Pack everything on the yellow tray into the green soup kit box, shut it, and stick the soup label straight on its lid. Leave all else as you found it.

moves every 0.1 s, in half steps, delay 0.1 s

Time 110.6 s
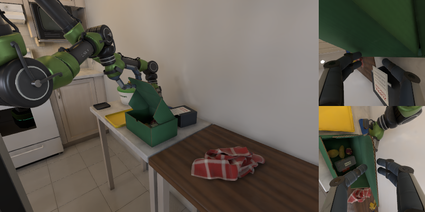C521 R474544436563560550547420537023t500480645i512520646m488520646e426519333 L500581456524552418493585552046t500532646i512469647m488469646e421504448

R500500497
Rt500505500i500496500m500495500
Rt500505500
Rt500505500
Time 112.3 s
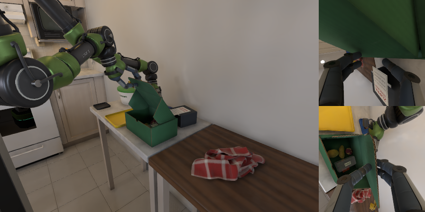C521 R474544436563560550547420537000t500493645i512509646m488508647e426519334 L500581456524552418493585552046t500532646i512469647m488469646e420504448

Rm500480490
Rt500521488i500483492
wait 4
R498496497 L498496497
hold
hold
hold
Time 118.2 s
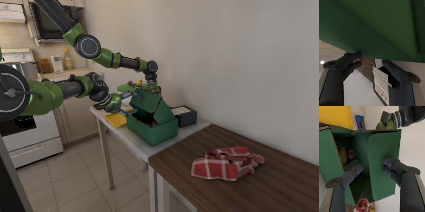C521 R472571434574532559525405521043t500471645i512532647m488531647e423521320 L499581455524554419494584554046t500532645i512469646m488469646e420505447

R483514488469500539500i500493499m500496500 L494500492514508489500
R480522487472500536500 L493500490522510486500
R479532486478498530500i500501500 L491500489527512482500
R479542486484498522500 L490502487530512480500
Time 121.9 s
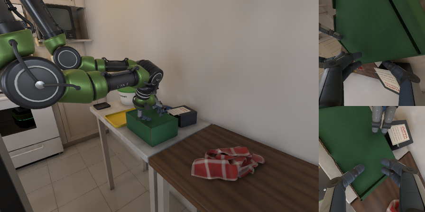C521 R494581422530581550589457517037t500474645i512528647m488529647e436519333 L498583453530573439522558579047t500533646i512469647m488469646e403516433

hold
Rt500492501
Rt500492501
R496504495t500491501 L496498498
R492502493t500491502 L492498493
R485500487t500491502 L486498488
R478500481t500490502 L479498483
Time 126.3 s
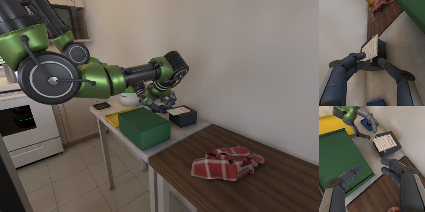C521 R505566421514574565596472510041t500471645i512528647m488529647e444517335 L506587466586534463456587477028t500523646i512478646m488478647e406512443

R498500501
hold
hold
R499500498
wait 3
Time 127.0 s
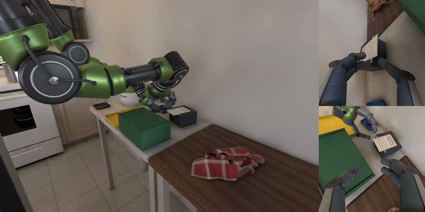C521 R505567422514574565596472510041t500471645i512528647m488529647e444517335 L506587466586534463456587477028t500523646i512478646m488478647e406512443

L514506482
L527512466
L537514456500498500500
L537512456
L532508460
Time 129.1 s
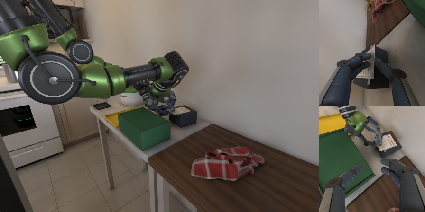C521 R505567421514574565596472510041t500471645i512528647m488529647e444517335 L516590456587534463456587476001t500508646i512491647m488488647e413510442

Lt500495499i500501499m500505499
hold
hold
Lm500505498
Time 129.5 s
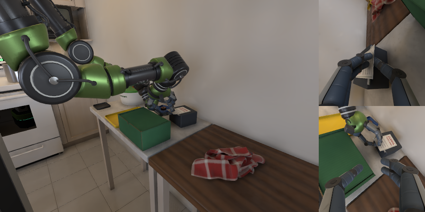C521 R505567421514574565596472510041t500471645i512528647m488529647e444517335 L516590456587534463456587476000t500507646i512493646m488488647e413510442

Lm500506498
hold
Li500502499
Lt500497498
hold
L497488500
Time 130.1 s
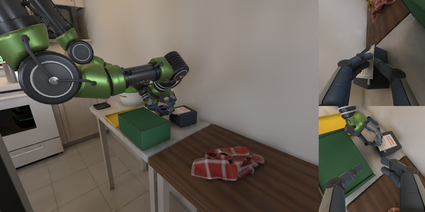C521 R505567421514574565596472510041t500471645i512528647m488529647e444517335 L516590456587534463456587476000t500507645i512493646m488488647e413510442

L496470498
L490446497
L488424497t500497499i500501500m500503499
L484408495t500498500m500501499
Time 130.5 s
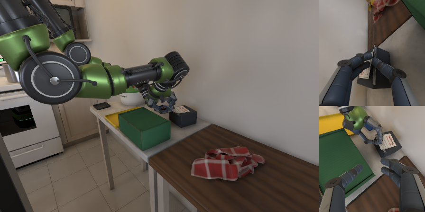C521 R505567422514574565596472510041t500471645i512528647m488529647e444517335 L515585456587534463456587476000t500506645i512493646m488491647e410512440

L482402493t500498499i500502499m500502499
L469406483500496497500t500497499i500503499
L448416469500492493500i500504499
L425434452497486490500
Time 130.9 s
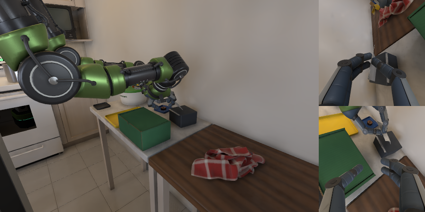C521 R505567421514574565596472510041t500471645i512528647m488529647e444517335 L512569455587534465457587476000t500506645i512493646m488490647e401516434

L406452441496482488500
L398466432495480486500
L394474430495480486500
L394482430492480486500
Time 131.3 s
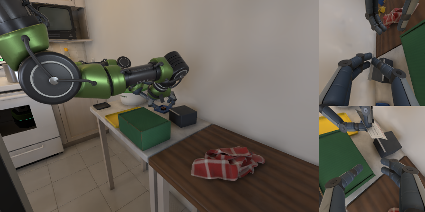C521 R505567421514574565596472510041t500471645i512528647m488529647e444517335 L496561445592528474465589470000t500506645i512493646m488490647e381520422

L396490431492482486500
L402506429489482486500
L413526423489484486500
L434534434490486490500t500498499i500502498m500501499
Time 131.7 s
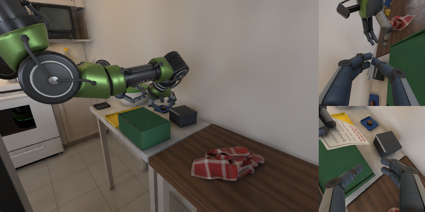C521 R505567421514574565596472510041t500471645i512528647m488529647e445517335 L479559433597519483475589462000t500506645i512493646m488490647e358518408

L461524459
hold
L495504496499500498500
hold
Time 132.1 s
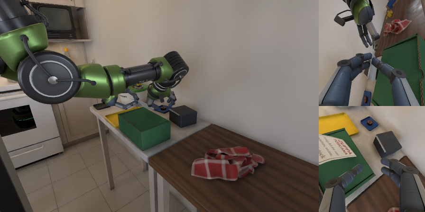C521 R505567421514574565596472510041t500471645i512528647m488529647e445517335 L473563427598516487480589458000t500506645i512493645m488490646e347515405

hold
hold
R492500509492500499500 L503510500501508502500
R487504520483500498500 L509524505501516502500
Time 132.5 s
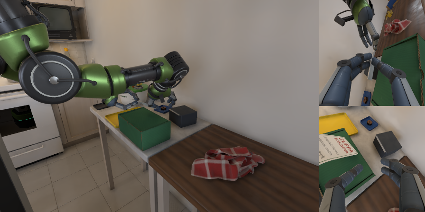C521 R505567421514574565596472510041t500471645i512528647m488529647e445517335 L473564427598515487481589458000t500506645i512493645m488490646e347515404

R485506529476500498500 L512532509502518503500
R486508531473500498500 L509534508502516503500
R483508531473500498500 L501532502
R482508529473500498500 L494528495500506503500
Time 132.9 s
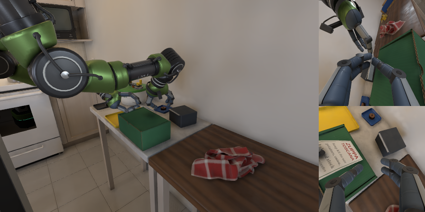C521 R503568426515582555595473514041t500471645i512528647m488529647e447515340 L475569428596517478475589461000t500506645i512493645m488490646e354517406

R481508527475500497500 L488526491495502509500
R481510527478500497500 L485526491488500517500
R478516530483500498500 L490524493481500525500
R474522532489500499500 L494522495479500529500
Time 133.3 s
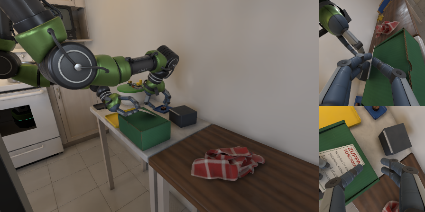C521 R500570431517589542595474518041t500471645i512528647m488529647e449513346 L473574427594522476469585458000t500506645i512493645m488490646e355518407

R473528534494500499500 L498514497484500522500
R472530529497500500500
R477520520
hold
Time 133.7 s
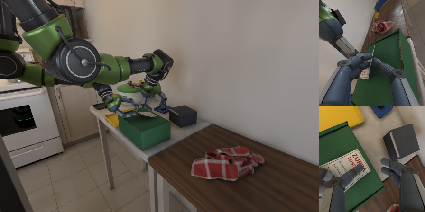C521 R496576437517591538595474519041t500471645i512528647m488529647e449511351 L473577427591531474460577451000t500506645i512493645m488490646e358518408

L498498497500500500500
R499500498
hold
hold
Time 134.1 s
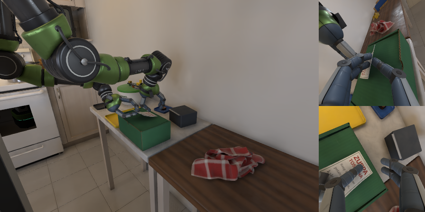C521 R495576437517591538595474519041t500471645i512528647m488529647e449511352 L472577426591531474460577451000t500506645i512493645m488490646e358518408

R499498498
R499500498
R501510502
R502522503
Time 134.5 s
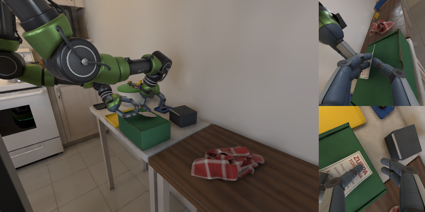C521 R495577437517591538595474519041t500471645i512528647m488529647e449511352 L472577426591531474460577451000t500506645i512493645m488490646e358518408

R505526504
R503524500
R500514500
R499508498
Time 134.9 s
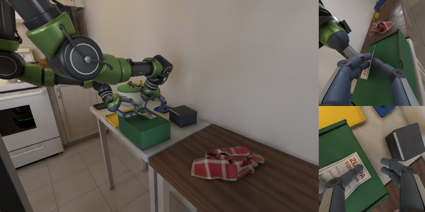C521 R496580438517591538595474519040t500471645i512528647m488529647e450510353 L473577427591531474460577451000t500506645i512493645m488490646e358518408

hold
Li500504499m500502500
Rt500498501 Lt500497499
hold
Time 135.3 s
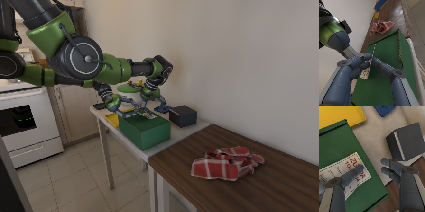C521 R495581438516591538595475519039t500472645i512528647m488529647e450509354 L472577426591531474460577451000t500506645i512493645m488490646e358518408

Lt500498499i500502499m500501499
Lt500500499i500499500m500500499
Rt500497502 Lt500501500i500498500m500498500
Lt500503500i500497500m500497500
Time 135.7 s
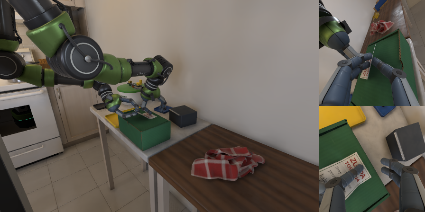C521 R495580438516591538595475519039t500472645i512528647m488529647e450509354 L472577426591531474460577451000t500507645i512493646m488490646e358518408

Lt500504500i500496500m500496500
Li500498500m500499500
R499506498
Rt500496501 Lt500502500
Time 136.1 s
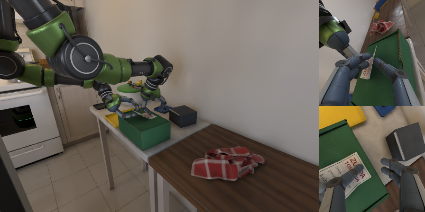C521 R495580438516591538595475519040t500472646i512528647m488529647e450509354 L472577426591531474460577451005t500510645i512489646m488487646e358518408

L500498500
L501496502
Rt500496501 L501494502
R499506498 L502494503
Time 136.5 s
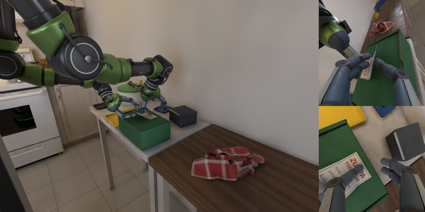C521 R495580438516591538595475519040t500472646i512528647m488529647e450509354 L473576427591531473460577451006t500512645i512490646m488488646e358518408

L501494502
L500496500t500499500
Rt500495501 L498498497
L495500496
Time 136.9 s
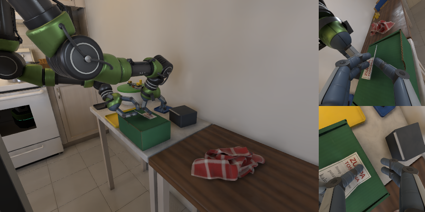C521 R496580438516591538595475519040t500471646i512528647m488529647e450509354 L473576427591531474460577451006t500512645i512490646m488488646e359518408

L495500496
L495498496t500499500
hold
hold
Lt500498500
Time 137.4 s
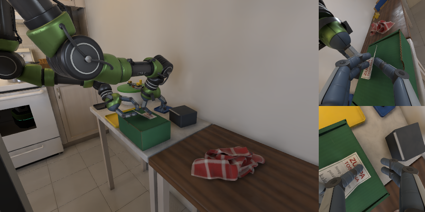C521 R496580438516591538595475519041t500471646i512528647m488529647e450509354 L472576427591531474460577451006t500512645i512490646m488488646e358518408

L498498497
hold
Lt500499499
L498500497
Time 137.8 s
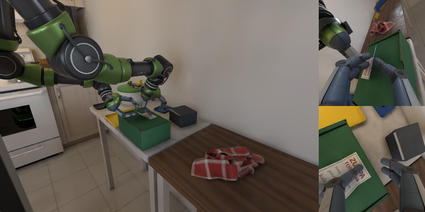C521 R496580438516591538595475519041t500471646i512528647m488529647e450509354 L472576427591531474460577451005t500510646i512490646m488488646e358518408

hold
hold
L496498498
hold
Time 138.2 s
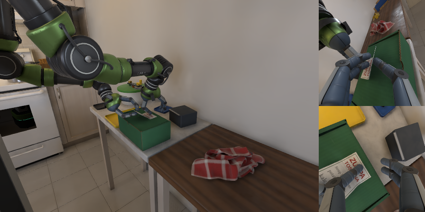C521 R496580438516591538595475519040t500471646i512528647m488529647e450509354 L472576426591531474460577451005t500510645i512490646m488488646e358518408

hold
hold
Lt500503500i500499500
hold
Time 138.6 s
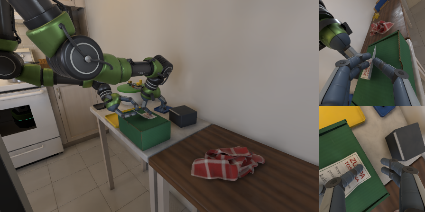C521 R496580438516591539595475519040t500471646i512528647m488529647e450509354 L472576426591531473460577451004t500510645i512490646m488488646e357518408

Rt500495500 Lt500503501i500498501
Lt500502501m500499501
hold
hold
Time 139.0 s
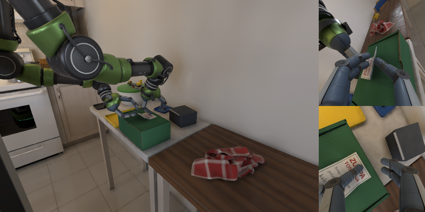C521 R496580438516591539595475519041t500471645i512528647m488529647e450509354 L472576426591531474460577451009t500514646i512488646m488487647e358518408

Li500499500
Rt500496502
hold
hold
hold
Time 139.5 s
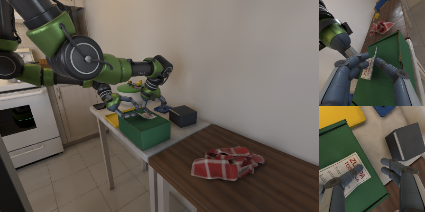C521 R496580438516591539595475519040t500471645i512528647m488529647e450509354 L472576426591531474460577451010t500514646i512487647m488487647e358518408

L499500498
hold
Rt500495501 L500500500
hold
hold
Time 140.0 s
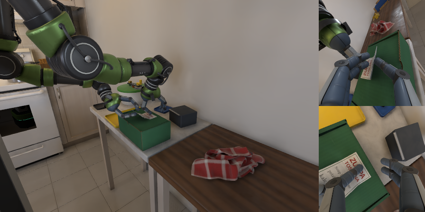C521 R496580438516591539595475519040t500471645i512528647m488529647e450509354 L472576426591531474460577451010t500514646i512487647m488487647e358518408

hold
L488500491
L479496489t500504500i500496500m500497500
L473478511t500512500i500488500m500488500
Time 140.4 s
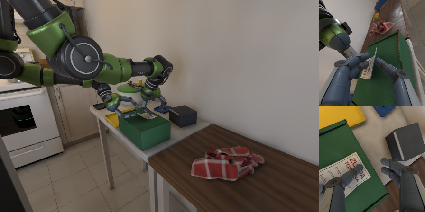C521 R496580438516591539595475519041t500471645i512528647m488529647e450509354 L471576426591531474460577451010t500514646i512487647m488487647e357518408

L477454543t500520500i500480500m500480500
L483436573t500522500i500478500m500478500
R494506495 L489428587m500484499
R474508480 L491426593
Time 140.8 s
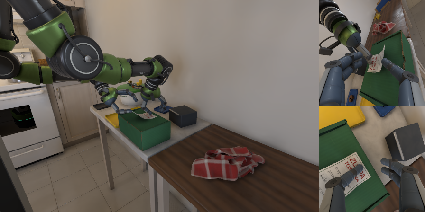C521 R496580438516591539595475519041t500471645i512528647m488529647e450509354 L468568433591531473460577451049t500534646i512468647m488468647e357518405

R451508462 L490426596
R438510452 L489424594i500499500
R441508452 L489428587
R459508466t500494502 L491448560
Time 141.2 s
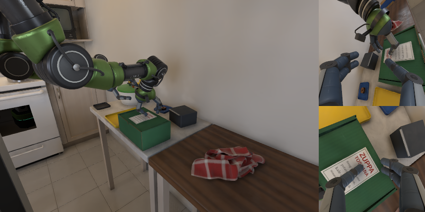C521 R489581433517591539595474519039t500472645i512528647m488529647e445513348 L466556450591531473460577451060t500539646i512462647m488462646e365519407

Rt500493502 L496474531
Rt500493502
Rt500492501
hold
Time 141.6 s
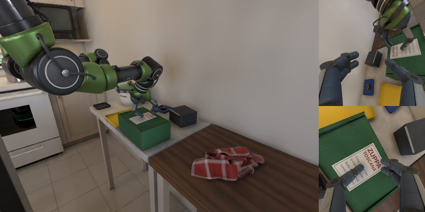C521 R485581431517591539595474519039t500473646i512528647m488529647e441515344 L465551456591531473460577451060t500539646i512462647m488462646e370520410

L499498498
R487506487t500491501
R473508475
R460508465
R456508463
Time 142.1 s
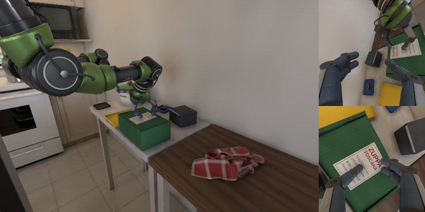C521 R484581430517591539595474519041t500471645i512528647m488529647e440516342 L465551456591531473460577451060t500539646i512462647m488462646e370520410

R460502468
R472490476
R497480502
R530476542t500498501
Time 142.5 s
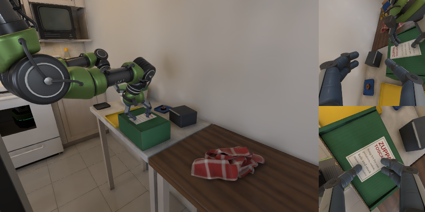C521 R478581425517591539595475519045t500467646i512528647m488529647e435518336 L465551456591531473460577451060t500539646i512462647m488462646e370520410

R556480573t500505499
R568490589t500507499
R562500581
R545510559
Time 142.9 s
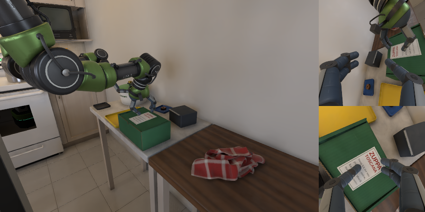C521 R485578434517591538595474519044t500468646i512528647m488529647e442514346 L465551456591531474460577451060t500539646i512462647m488462646e370520410

R527516532
R510518510
R496514495
R485508487
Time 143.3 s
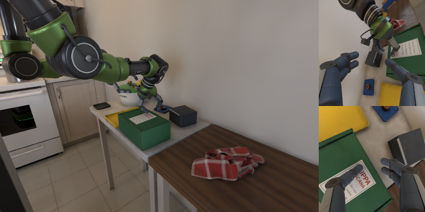C521 R492580443517591538595474519041t500471646i512528647m488529647e449509355 L465551456591531473460577450060t500539646i512462647m488462646e370520410

R474508480
R464506470
R455506464t500496501
R450506461t500495501
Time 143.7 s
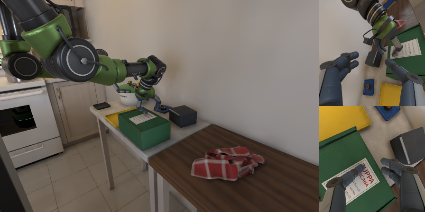C521 R489581441517591539595474519037t500475645i512528647m488529647e447511353 L465551456591531473460577450060t500539646i512462647m488462646e370520410

R448506459t500494501
R448506459t500493501
R451506462
R455506464t500493502
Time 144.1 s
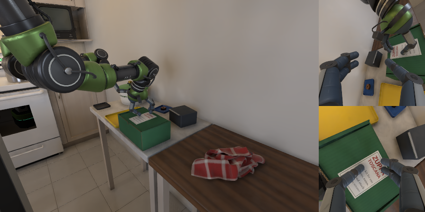C521 R481581434517591539595474519038t500473645i512528647m488529647e440515345 L465551456591531473460577451060t500539646i512462647m488462646e370520410

R461500469t500493502
R473488478
R506480488
R557476502t500497500
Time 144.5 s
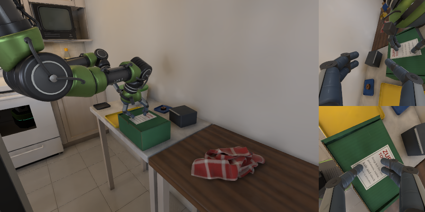C521 R474581430517591538595474519042t500469646i512528647m488529647e436518339 L465551456591531473460577451060t500539646i512462647m488462646e370520410

R601480510t500503499
R624490513t500504499
R613500512t500504499
R583510509
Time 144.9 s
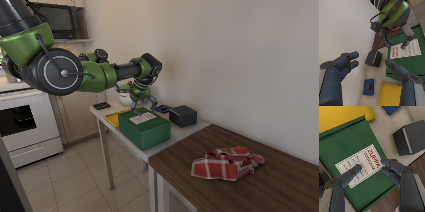C521 R488578431517591539595474519043t500469646i512528647m488529647e443515345 L465551456591531474460577451060t500539646i512462647m488462646e370520410

R546516505
R517518499
R498514494
R486508488
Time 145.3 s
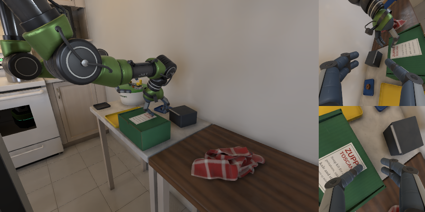C521 R499580433517591538595475519041t500471645i512528647m488529647e450511350 L466551456591531474460577451060t500539646i512462647m488462646e370520410

R474508480
R464506470t500498501
R455506464t500496502
R450506461t500495502
